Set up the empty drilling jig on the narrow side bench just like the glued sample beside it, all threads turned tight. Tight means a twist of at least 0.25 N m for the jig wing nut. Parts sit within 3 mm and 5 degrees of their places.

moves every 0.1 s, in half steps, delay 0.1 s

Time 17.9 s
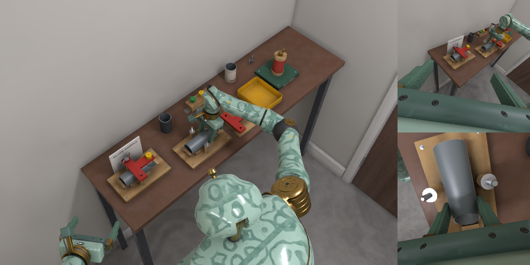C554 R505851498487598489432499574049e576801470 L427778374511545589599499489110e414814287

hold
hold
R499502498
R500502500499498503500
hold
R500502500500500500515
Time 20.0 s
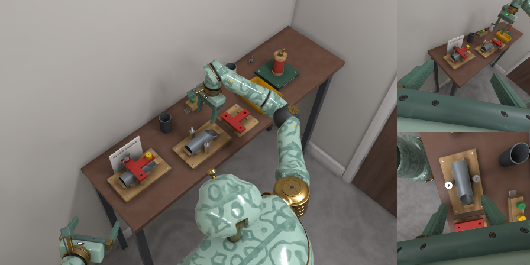C554 R505814498486598488432499573064e574783473 L427778374511545589599499489110e413815287

hold
hold
hold
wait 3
R498500496499498503500
R497500495498494505500
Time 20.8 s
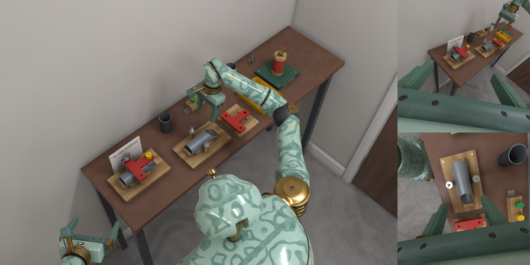C554 R505814498486598488432499573064e574783473 L427778374511545589599499489110e413815287

R496500491498490510500
R492500488496486515500e517500498
R491500486495484518500e517502498
R490496483493482521500e521504497
R485496478492480526500e525506497
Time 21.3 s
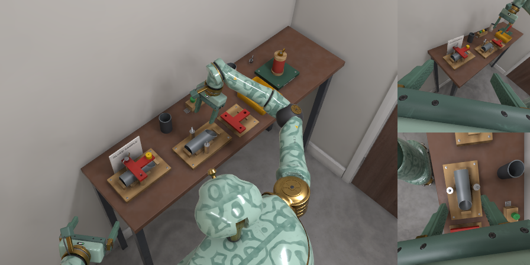C554 R503814495474595482423492564064e577784472 L427778374511545589599499489110e414815287

R483490475492480530500e530504497
R480484472491480536500e532510493
R479476470489482541500e534510492
R475470467489484545500e538508491
R476460469487488551500e542504491
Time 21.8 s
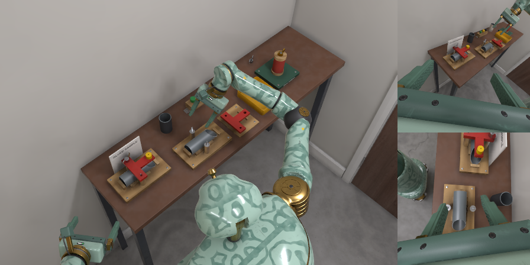C554 R497809487449580469420470552064e585786471 L427778373511545589599499488110e414815287

R475448472486492553500e543506488
R479436475485498556500e545504487
R482424480484502559500e546504485
R486416489483510557500e546502485
R492410502480516556500e547498482
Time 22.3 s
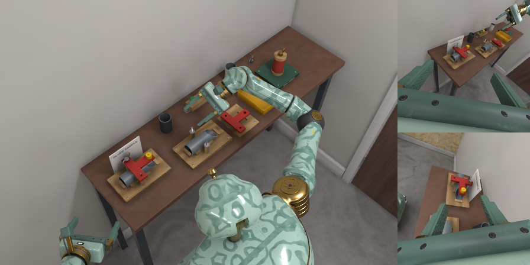C554 R492795482421547461439443555064e594787468 L427778373511545589599499488110e414815287

R499408516478524555500e550500478
R508406534477532553500e549498477
R518414547473538546500e547492477
R527424560471542541500e546490476
R533438573468546535500e545492474
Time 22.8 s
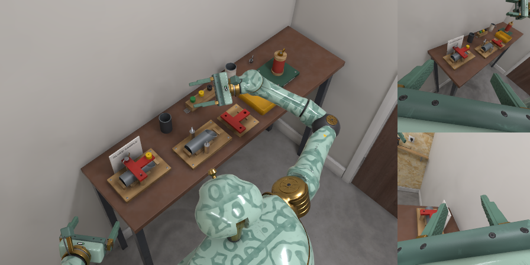C554 R494770491401497484489440579064e608785462 L427778374511545589599499488110e414815287

R542454582468550526500e542488473
R550476585466552517500e541484474
R556496584462552509500e540480472
R559518580461552503500
R562536572460548495500
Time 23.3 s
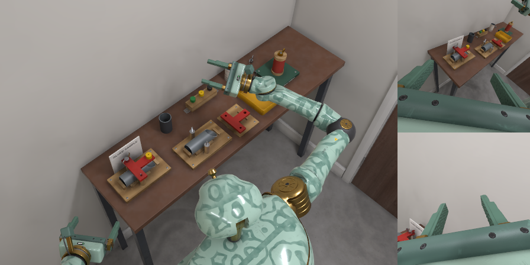C554 R507766512407485532536467588064e618781455 L427778374511545589599499489110e414814287

R564552558461544488500
R564560545461540483500
R564572531459538480500e526480476
R561578517460532477500e522482476
R559576503463526474500e520480477
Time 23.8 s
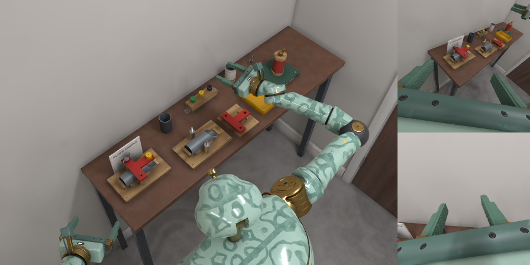C554 R522780523422512561560489579064e624776449 L427778374511545589599499488110e414815287

R556576491465520473500e516478479
R551570482465516474500e512482483
R546564476468514475500e514482482
R542558471471510476500e509484487
R536552469474508479500e509486487
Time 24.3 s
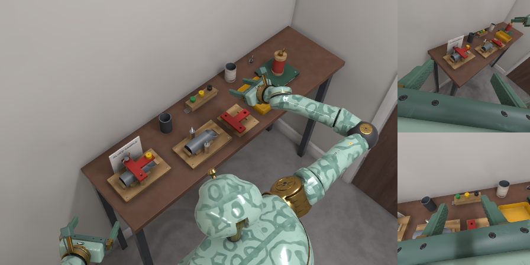C554 R535799519439546564571497570064e628771444 L427778374511545589599499489110e414814287

R531540472477506484500e505490491
R525534473481504487500
R521522479486502489500
R515516484491500491500
R507508492495500494500
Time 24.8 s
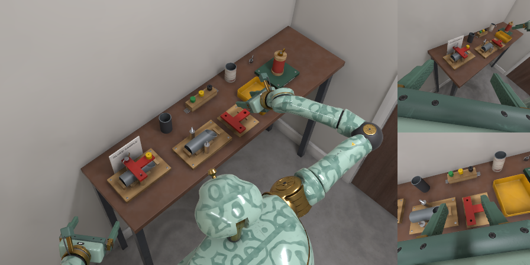C554 R542808512448564556574500568064e630768441 L427778373511545589599499489110e414815287

R503504496
hold
hold
R500502500500500500492
R499518498
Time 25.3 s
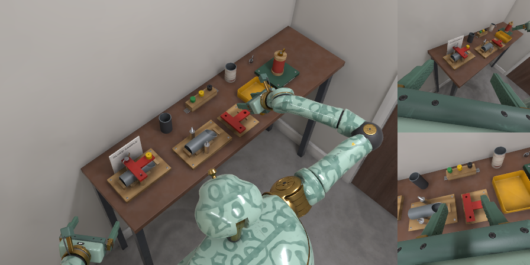C554 R543809512449566556574499568056e630768441 L427778373511545589599499489110e414815287

R499540498
R499566498
R500586500499500503500
R500594500
R501594497
